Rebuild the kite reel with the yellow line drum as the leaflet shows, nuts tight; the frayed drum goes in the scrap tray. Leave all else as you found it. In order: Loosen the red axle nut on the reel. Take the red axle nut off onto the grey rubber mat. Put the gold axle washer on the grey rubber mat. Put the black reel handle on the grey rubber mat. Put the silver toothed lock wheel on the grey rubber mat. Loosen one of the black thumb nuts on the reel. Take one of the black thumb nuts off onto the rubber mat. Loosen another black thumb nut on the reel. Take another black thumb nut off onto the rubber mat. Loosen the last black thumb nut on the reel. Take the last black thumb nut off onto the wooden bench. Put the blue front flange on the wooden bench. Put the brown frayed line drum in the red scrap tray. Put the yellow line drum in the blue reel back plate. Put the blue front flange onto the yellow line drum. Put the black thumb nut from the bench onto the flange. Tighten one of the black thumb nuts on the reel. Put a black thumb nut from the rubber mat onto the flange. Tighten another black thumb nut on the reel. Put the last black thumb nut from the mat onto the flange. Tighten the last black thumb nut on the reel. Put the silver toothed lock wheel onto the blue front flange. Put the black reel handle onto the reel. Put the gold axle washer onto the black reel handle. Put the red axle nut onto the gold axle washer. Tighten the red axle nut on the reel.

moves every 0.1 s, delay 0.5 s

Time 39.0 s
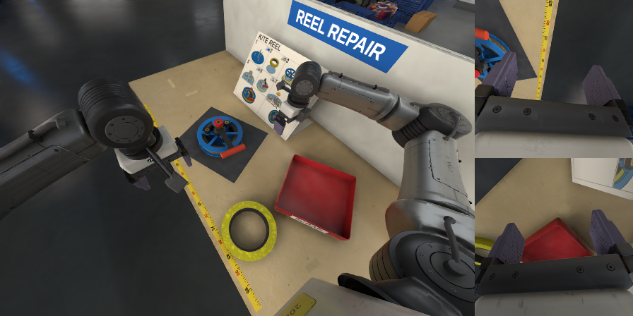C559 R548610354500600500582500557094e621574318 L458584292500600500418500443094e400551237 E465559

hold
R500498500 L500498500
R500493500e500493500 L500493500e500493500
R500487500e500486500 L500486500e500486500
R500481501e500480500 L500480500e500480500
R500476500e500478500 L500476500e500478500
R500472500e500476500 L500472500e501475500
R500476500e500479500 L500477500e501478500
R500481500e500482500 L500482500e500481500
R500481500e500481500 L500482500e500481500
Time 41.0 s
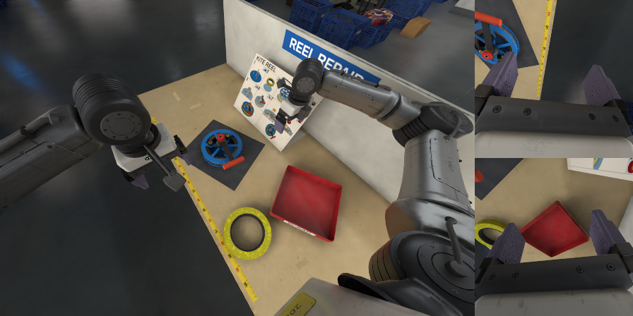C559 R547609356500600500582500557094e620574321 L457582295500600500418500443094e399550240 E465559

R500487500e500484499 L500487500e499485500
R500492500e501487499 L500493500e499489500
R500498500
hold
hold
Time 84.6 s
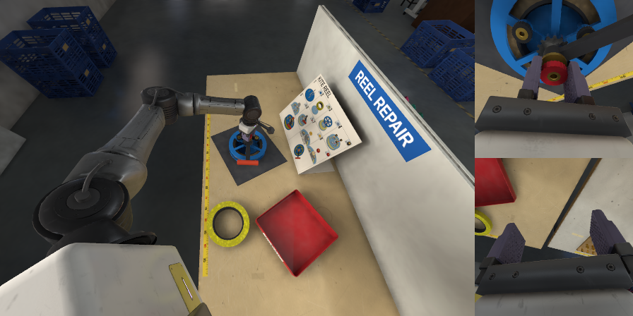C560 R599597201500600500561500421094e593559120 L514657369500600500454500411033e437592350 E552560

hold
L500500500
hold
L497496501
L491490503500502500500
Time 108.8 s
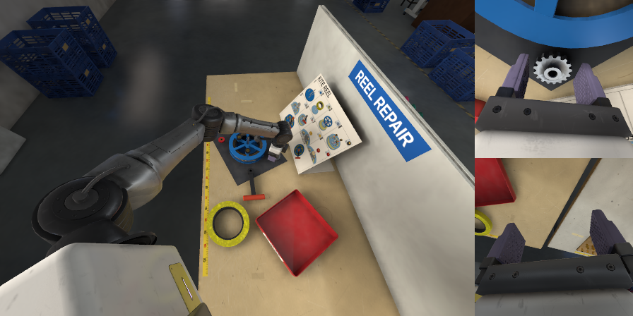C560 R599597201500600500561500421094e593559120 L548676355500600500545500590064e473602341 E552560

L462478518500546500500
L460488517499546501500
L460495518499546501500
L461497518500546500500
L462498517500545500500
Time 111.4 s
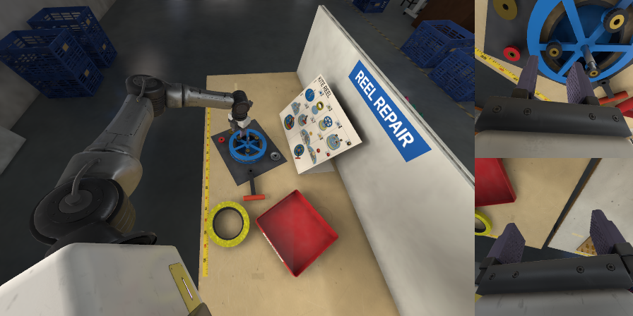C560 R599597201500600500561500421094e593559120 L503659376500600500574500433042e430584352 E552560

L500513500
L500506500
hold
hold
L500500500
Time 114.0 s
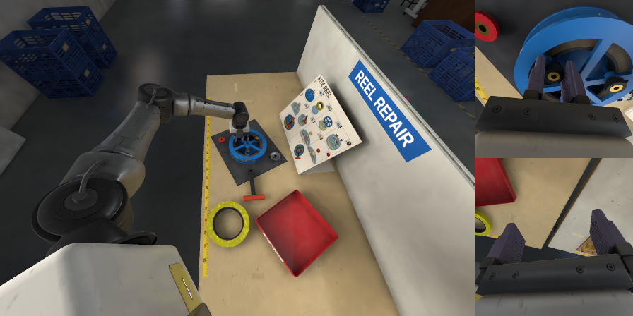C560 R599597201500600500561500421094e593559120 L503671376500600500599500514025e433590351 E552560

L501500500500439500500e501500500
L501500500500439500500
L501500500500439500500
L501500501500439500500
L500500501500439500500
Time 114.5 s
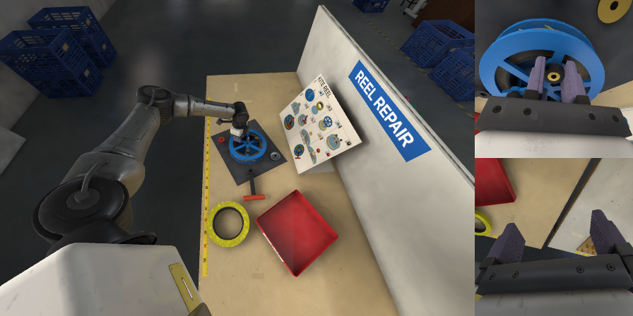C560 R599597201500600500561500421094e593559120 L503671376500600500532500595025e433591350 E552560

L500500501500439500500e500501500
L500500501500439500500
L500500501500440500500
L500500501500440500500
L500500501500439500500e500501500
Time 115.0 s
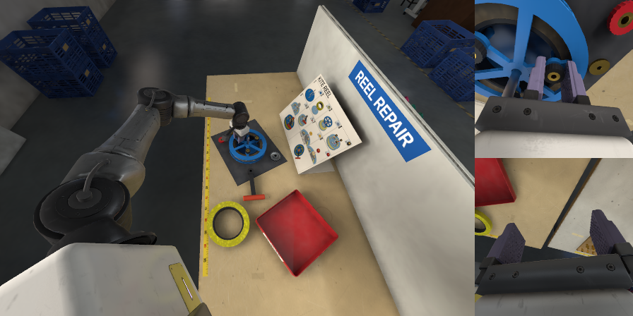C560 R599597200500600500561500421094e593559120 L503671376500600500422500563025e432593350 E552560

L500500501500439500500
L500500501500439500500
L500500501500439500500
L500500501501452500500
L500500500500476500500
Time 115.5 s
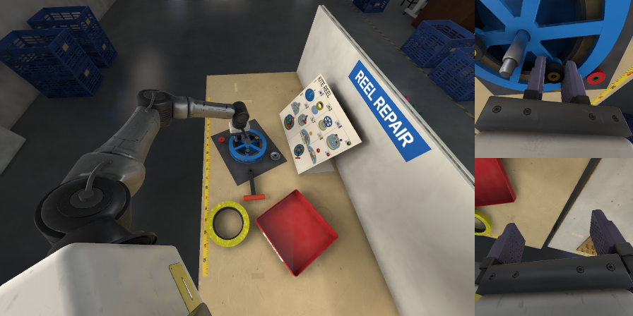C560 R599597200500600500561500421094e593559120 L503671376500600500408500460025e432594350 E552560

L500500500500493500500
hold
hold
L500500500500500500511
hold
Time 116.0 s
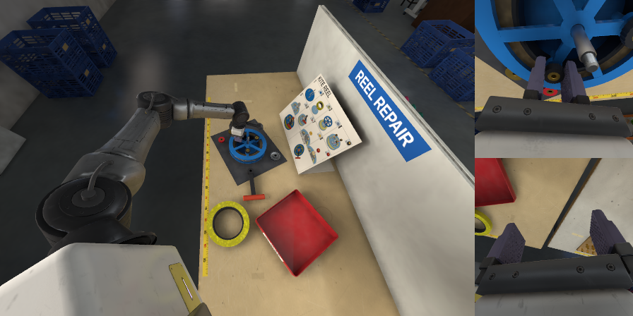C560 R599597201500600500561500421094e593559120 L503671376500600500477500403025e431595349 E552560

hold
hold
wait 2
L500500500500514500500e501496501
L500500500500537500500
L500500501500554500500
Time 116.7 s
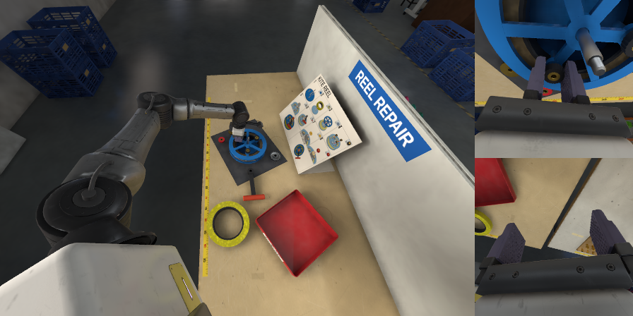C560 R599597201500600500561500421094e593559120 L503671376500600500483500401032e431596349 E552560

L500500500500561500500
L500500500500562500500e502494502
L500500500500562500500
L500500501500561500500
L499500500500561500500
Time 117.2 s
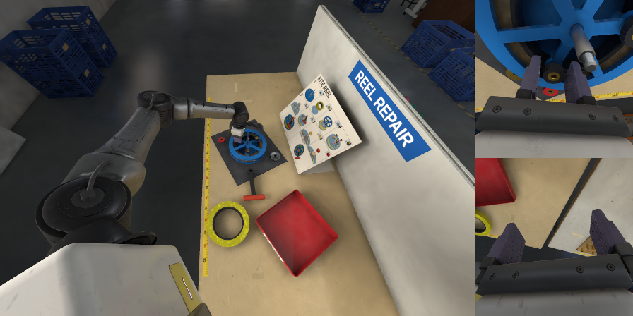C560 R599597201500600500561500421094e593559120 L503671376500600500460500408036e432595349 E552560

L499500499500562500500
L500500500500562500500
L501500500500562500500e502496501
L501500500500561500500
L500500500500561500500
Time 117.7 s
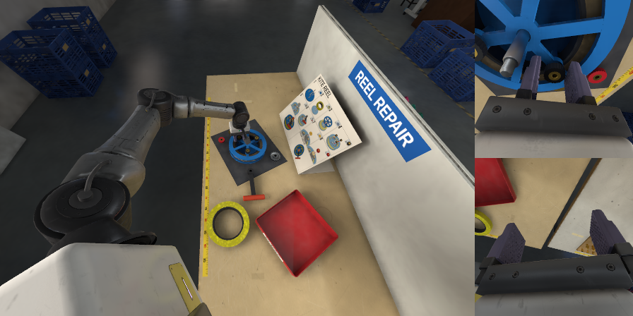C560 R599597201500600500561500421094e593559120 L503671376500600500400500494036e432593350 E552560

L499500500499562500500
L500500500500562500500e503496502
L500500500500561500500
L500500500500561500500
L500500500500562500500
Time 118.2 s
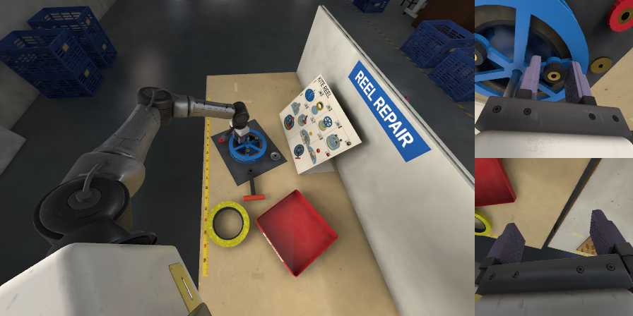C560 R599597201500600500561500421094e593559120 L503671376500600500460500592036e432592350 E552560

L500500500500562500500
L500500500500562500500e501496501
L500500500500562500500
L500499501500561500500
L500500500500561500500
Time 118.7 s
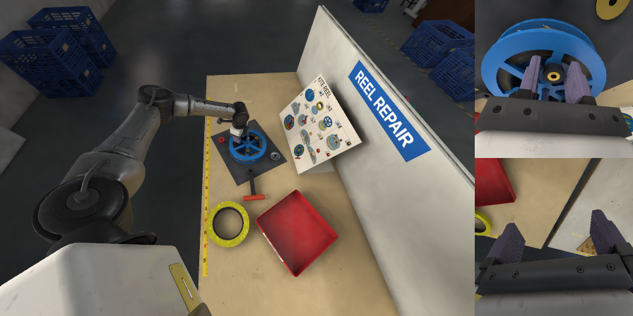C560 R599597201500600500561500421094e593559120 L503671376500600500564500577036e433591351 E552560

L500500500500562500500e501497501
L500500500500549500500
L500500500500525500500
hold
hold
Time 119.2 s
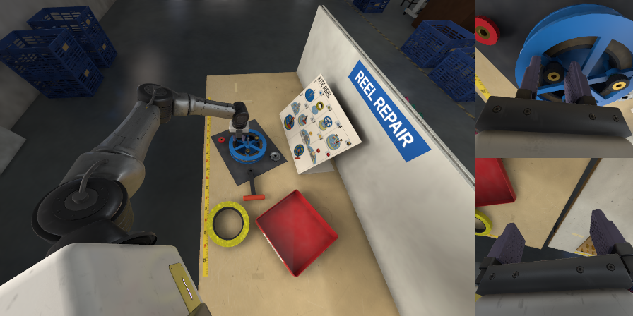C560 R599597201500600500561500421094e593559120 L503671376500600500597500476036e433590351 E552560

hold
L500500500500499500464
hold
hold
hold
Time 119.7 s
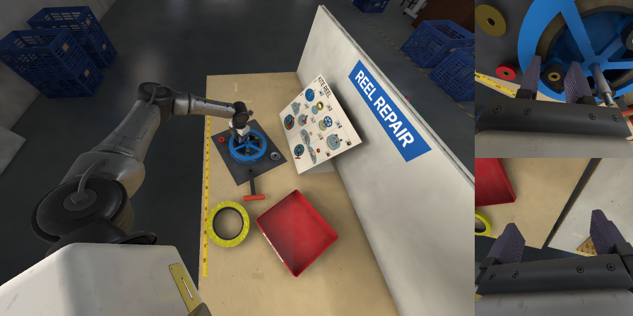C560 R599597200500600500561500421094e593559120 L503671376500600500570500428036e433589351 E552560

hold
hold
L500500500500487500500
L500500500500464500500
L500500500500446500500
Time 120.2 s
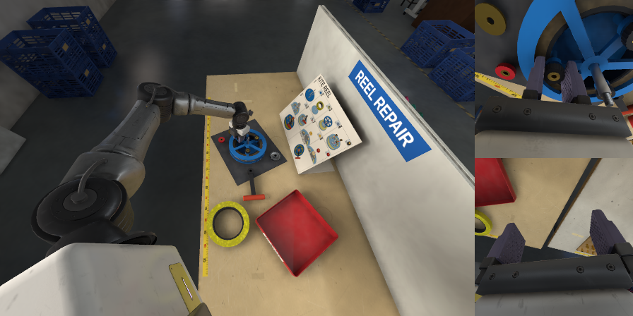C560 R599597201500600500561500421094e593559120 L503671376500600500570500429026e433589351 E552560

L500500500500440500500e500500500
L500500500500439500500
L500500500500439500500
L500500500500439500500
L500500500500439500500e500500500
L500500500500439500500
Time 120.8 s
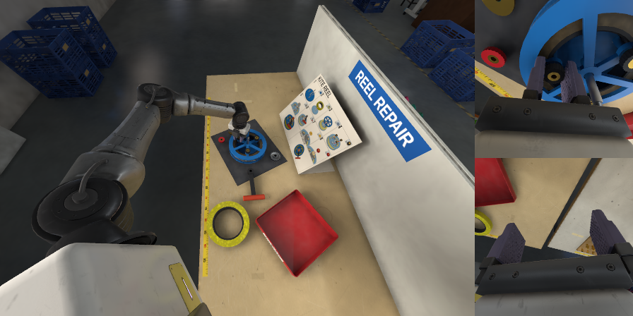C560 R599597201500600500561500421094e593559120 L503671376500600500597500476026e433590351 E552560

L500500500500439500500
L500500500500439500500
L500500500500439500500
L500500500500440500500e500500500
L500500500500439500500
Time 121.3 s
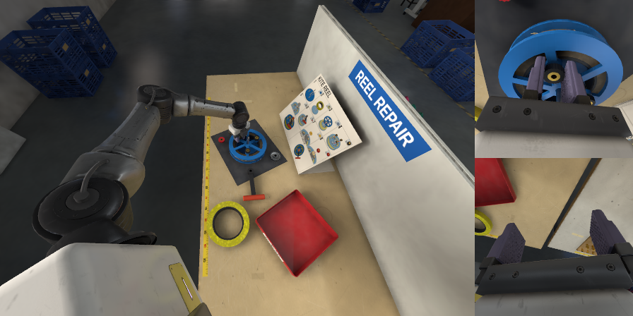C560 R599597201500600500561500421094e593559120 L503671376500600500573500568026e433591351 E552560

L500500500500439501500
L500500500500439501500
L500500500500439500500e500501500
L500500500500439500500
L500500500500439501500
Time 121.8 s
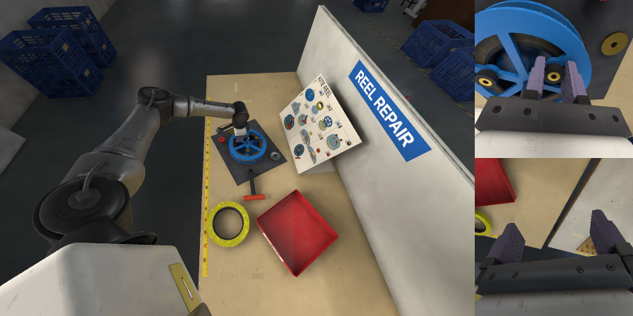C560 R599597201500600500561500421094e593559120 L503671376500600500463500593026e432592350 E552560

L500500500500439501500
L500500500500439501500
L500500500500439501500e501500500
L500500500500439501500
L500500500500439500500
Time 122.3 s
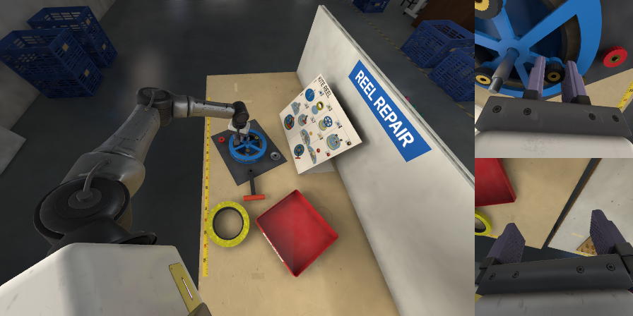C560 R599597201500600500561500421094e593559120 L503671376500600500402500520026e432593350 E552560

L500500500500453500500
L500500500500476500500
L500500500500493500500
hold
hold
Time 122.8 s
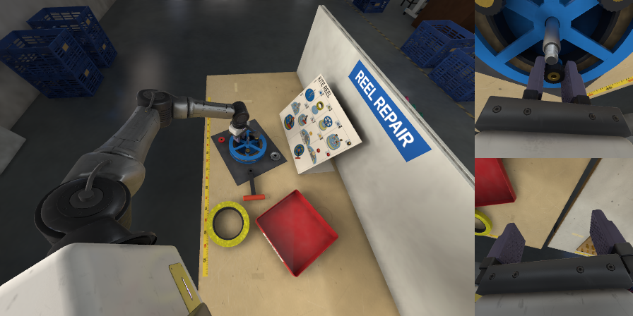C560 R599597201500600500561500421094e593559120 L503671376500600500447500415026e431594349 E552560

L500500500500500500510
hold
hold
hold
hold
hold
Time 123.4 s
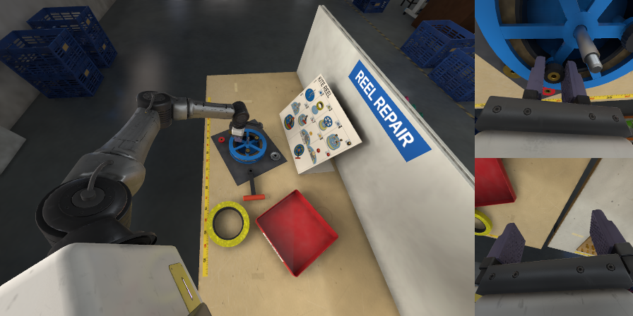C560 R599597201500600500561500421094e593559120 L503670376500600500477500403026e431595349 E552560

L500500500500513500500
L500500500500537500500
L500500500500554500500e503495502
L500500500500560500500
L500499501500561500500
L500500500500561500500
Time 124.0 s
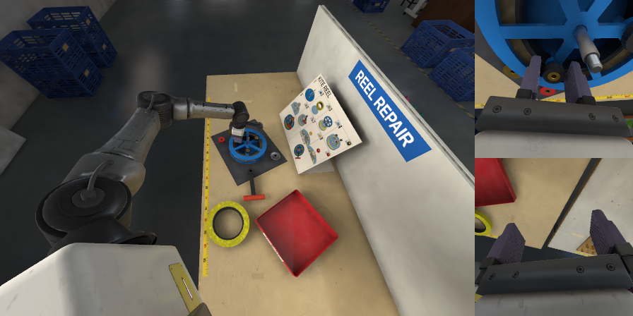C560 R599597201500600500561500421094e593559120 L503670376500600500475500403036e431595349 E552560

L500500500500560500500
L500500500500561500500e503496502
L500500500500561500500
L500499500500561500500
L500500500500561501500
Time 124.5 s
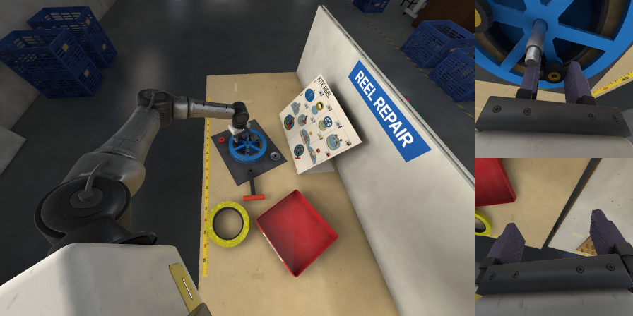C560 R599597201500600500561500421094e593559120 L503671376500600500410500457036e432594350 E552560

L500500500500561500500
L500500500499561500500e501496501
L500500500500560500500
L500500500500560500500
L500501500500561500500
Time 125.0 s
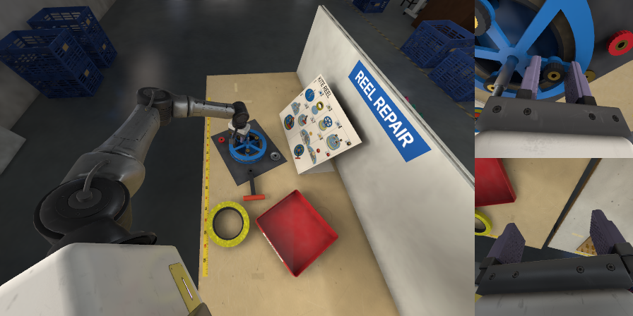C560 R599597201500600500561500421094e593559120 L503670376500600500420500560036e432592350 E552560

L500500500500561500500e502496501
L500500500500561500500
L500499500500561500500
L500500500500561500500
L500500500500560500500e501497501
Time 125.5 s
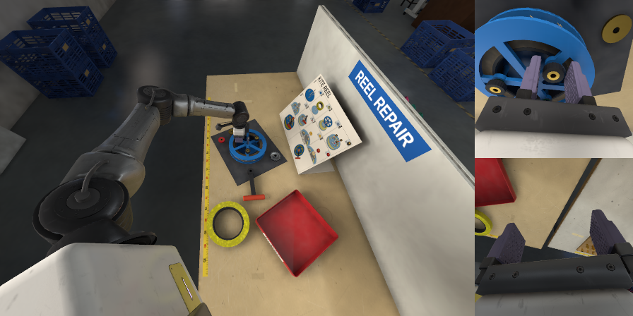C560 R599597201500600500561500421094e593559120 L503670376500600500517500599036e433591350 E552560

L500500500500561500500
L500500500500561500500
L500500500500561500500
L500500500500548500500e501497501
L500500500500524500500
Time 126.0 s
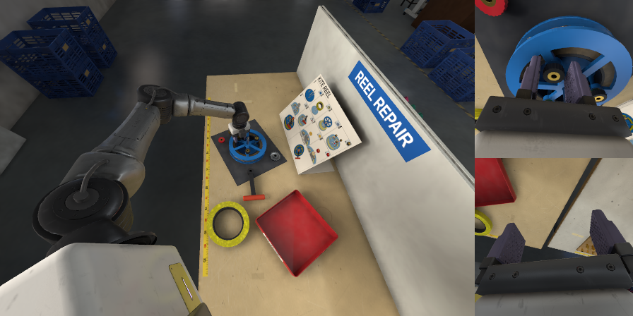C560 R599597200500600500561500421094e593559120 L503671376500600500598500519036e433590351 E552560

hold
L500500500
L500500500500500500500
hold
hold
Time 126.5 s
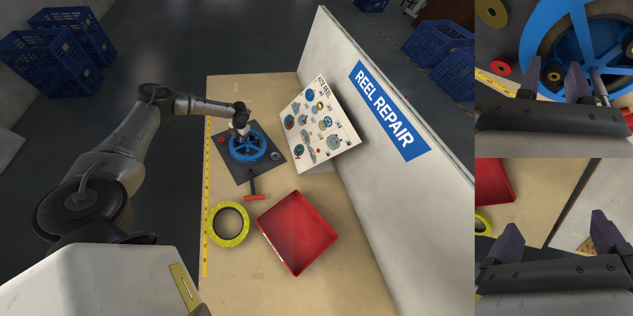C560 R599597200500600500561500421094e593559120 L503671376500600500571500430036e434589351 E552560

L500500500500500500464
hold
hold
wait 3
L500500500500487500500
L500500500500464500500
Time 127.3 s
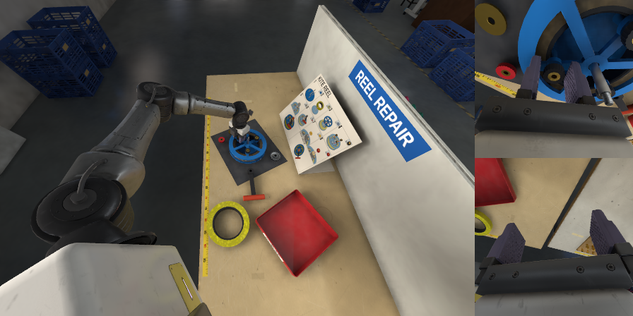C560 R599597201500600500561500421094e593559120 L503670376500600500570500429035e434589351 E552560

L500500500500446500500
L500500500500440500500e500500500
L500500500500439500500
L500500500500439500500
L500500500500439500500
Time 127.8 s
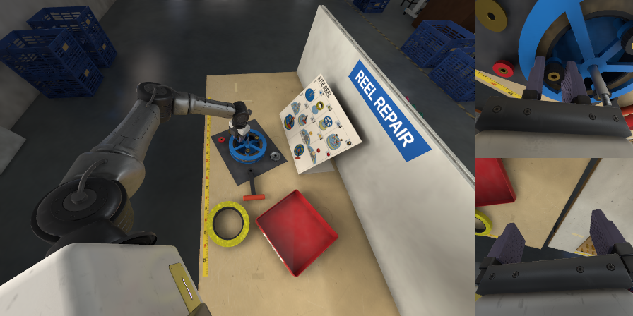C560 R599597201500600500561500421094e593559120 L503670376500600500579500439027e434589351 E552560

L500500500500439500500
L500500500500439500500e500500500
L500500500500439500500
L500500500500439500500
L500500500500439500500
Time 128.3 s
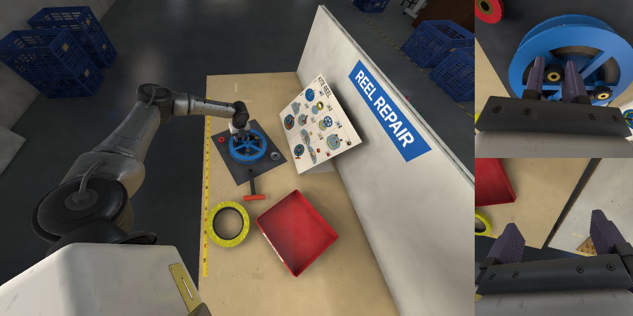C560 R599597201500600500561500421094e593559120 L503670376500600500586500550027e433590351 E552560

L501500500500439501500e502501500
L500500500500439501500
L500500500500439500500
L500500500501439500500
L500500500500439500500
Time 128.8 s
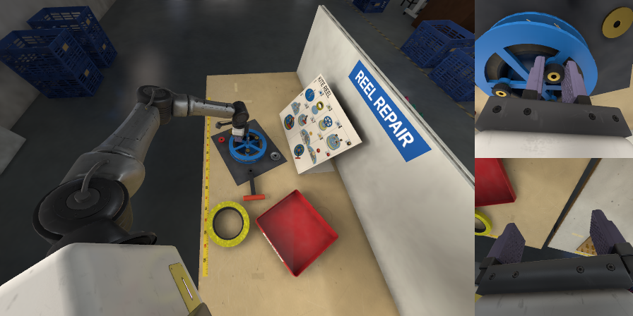C560 R599597201500600500561500421094e593559120 L503670376500600500506500600027e432591350 E552560

L500500500500439500500e500500500
L500500500500439501500
L500500500500439501500
L500500500500439501500
L500500500500440501500
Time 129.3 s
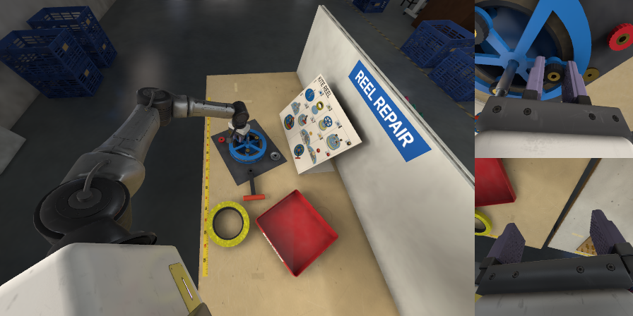C560 R599597201500600500561500421094e593559120 L503670376500600500413500550027e432592350 E552560

L500500500500439501500e501501500
L500500500500439501500
L500500500500452501500
L500500500500475500500
hold
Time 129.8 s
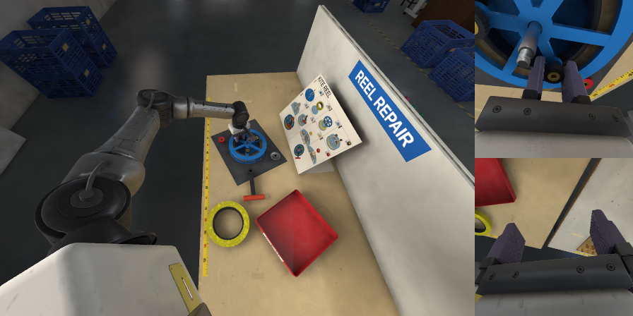C560 R599597201500600500561500421094e593559120 L503670376500600500416500446027e431594350 E552560

hold
hold
L500500500500500500510
L500500500500500500509
hold
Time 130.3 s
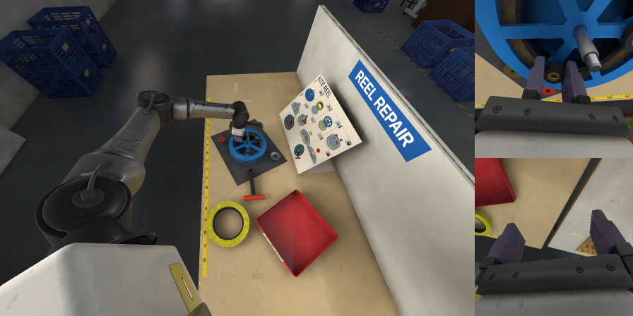C560 R599597201500600500561500421094e593559120 L503670376500600500477500403027e431595349 E552560

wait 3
L500500500500514500500
L500500500500537500500
L500500500500554500500e503495502
L500500500500560500500
L500499501500561500500
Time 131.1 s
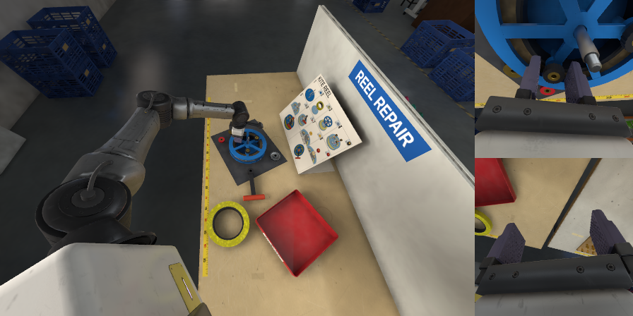C560 R599597201500600500561500421094e593559120 L503670376500600500477500403037e431595349 E552560

L499500500500560500500
L500500500500561500500
L500500500500561501500e502497501
L501500500500561501500
L501500500500561500500
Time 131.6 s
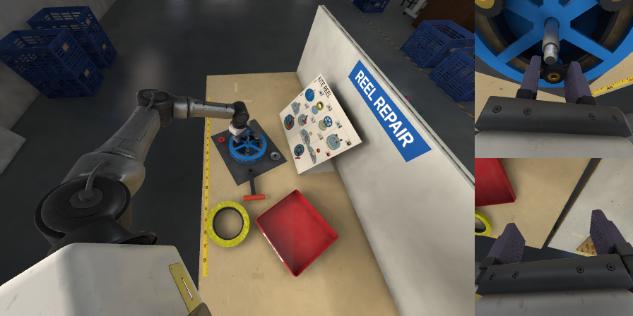C560 R599597201500600500561500421094e593559120 L503670376500600500422500438036e432593350 E552560

L500501500499561500500e501496501
L499500500499560500500
L500499500500560500500
L500500500500561500500
L500501500500561500500e502496501
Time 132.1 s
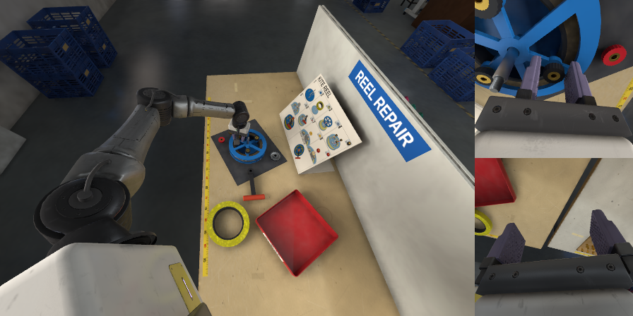C560 R599597201500600500561500421094e593559120 L503670376500600500409500541036e432593350 E552560

L500500500500561500500
L500499500500561500500
L500500500500561500500
L500501500500561500500
L500500500500561500500e501496501
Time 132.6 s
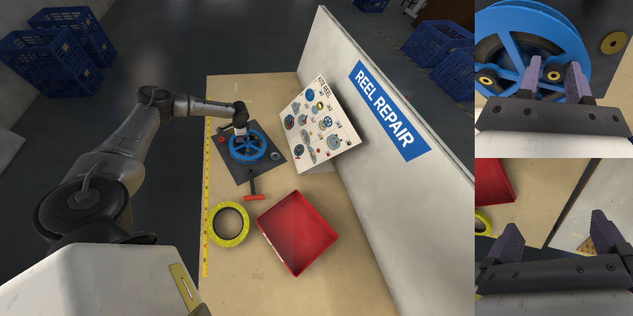C560 R599597200500600500561500421094e593559120 L503670376500600500506500600036e433591351 E552560

L500500500500561500500
L500499500500561500500
L500500500500561500500
L500500500500561500500
L500500500500548500500e501496501
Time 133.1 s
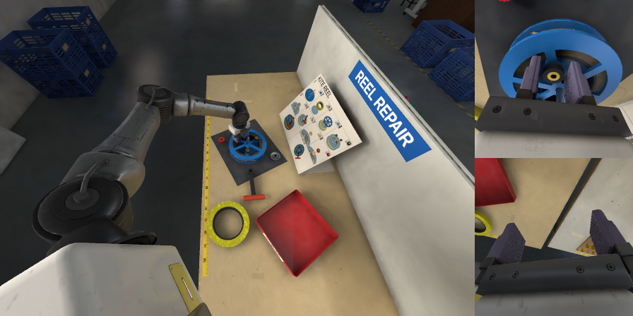C560 R599597201500600500561500421094e593559120 L503670376500600500592500540036e433590351 E552560

L500500500499524500500
hold
L500500500500500500500
hold
hold
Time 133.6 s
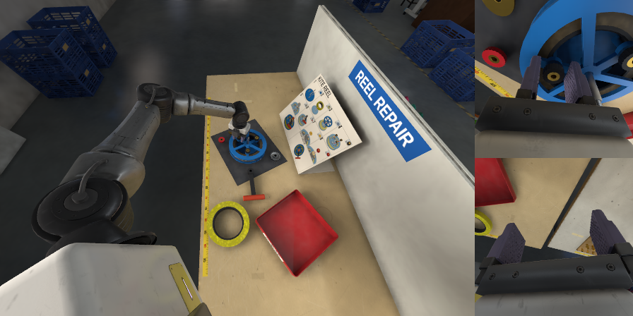C560 R599597201500600500561500421094e593559120 L503670376500600500584500445036e433590351 E552560

L500500500500500500464
hold
hold
hold
L500500500
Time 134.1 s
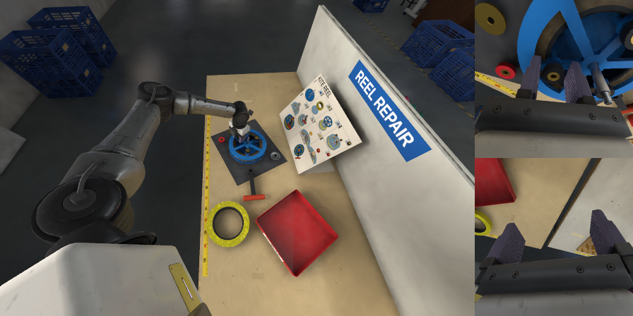C560 R599597201500600500561500421094e593559120 L503670376500600500570500429036e434589351 E552560

hold
L500500500500487500500
L500500500500464500500
L500500500500446500500
L500500500500440500500
L500500500500439500500e500500500
